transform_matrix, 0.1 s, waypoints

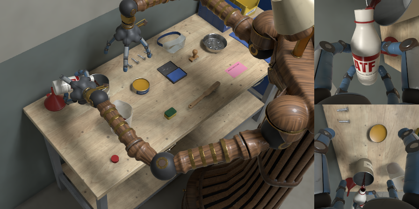R 712 -322 251, 0 0 -100, 0 100 0, 195, tips 0 -110 179, 109 0 179, 0 109 179, -109 0 179. L 962 -128 196, 58 -65 -48, -67 -6 -74, 86, tips 0 55 178, 52 -7 177, 4 -51 178, -53 6 178. Camera 582 1082 1624, -2 -62 -78, -100 -6 7
right matrix: -1.000 -0.001 -0.002 0.712 -0.001 1.000 0.001 -0.322 0.002 0.001 -1.000 0.251; gripper: 0.195; thumb: 0.000 -0.110 0.179; index: 0.109 0.000 0.179; middle: 0.000 0.109 0.179; ring: -0.109 0.000 0.179
left matrix: -0.450 -0.675 0.584 0.962 -0.755 -0.061 -0.653 -0.128 0.476 -0.735 -0.482 0.196; gripper: 0.086; thumb: 0.000 0.055 0.178; index: 0.052 -0.007 0.177; middle: 0.004 -0.051 0.178; ring: -0.053 0.006 0.178

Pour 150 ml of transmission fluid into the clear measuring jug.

right matrix: -1.000 -0.001 -0.001 0.712 -0.001 1.000 0.000 -0.321 0.001 0.000 -1.000 0.252
left matrix: -0.447 -0.682 0.579 0.962 -0.751 -0.066 -0.657 -0.128 0.486 -0.729 -0.482 0.197; gripper: 0.071; thumb: 0.000 0.035 0.172; index: 0.027 0.000 0.170; middle: 0.000 -0.026 0.170; ring: -0.028 0.000 0.170
